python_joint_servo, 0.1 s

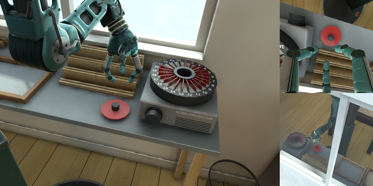R joints -25 -8 110 -41 -104 -91, 327 36 157, 1 0 -100, -27 96 0, 50, tips 0 -33 152, 29 17 153, -29 17 153. Torso joints 838. Base. Camera -99 -412 591, 59 50 -63, 69 -72 7
arm.servo_j([-0.428, -0.143, 1.914, -0.715, -1.816, -1.581])
arm.gripper.move(0.050)
arm.move_thumb(0.000, -0.033, 0.152)
arm.move_index(0.029, 0.017, 0.153)
arm.move_middle(-0.029, 0.017, 0.153)
torso.move(0.838)
base.move(0.000, 0.000, 0.000)

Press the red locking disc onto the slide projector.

arm.servo_j([-0.500, -0.178, 1.784, -0.690, -1.738, -1.416])
arm.gripper.move(0.051)
arm.move_thumb(0.000, -0.033, 0.153)
arm.move_middle(-0.029, 0.016, 0.153)
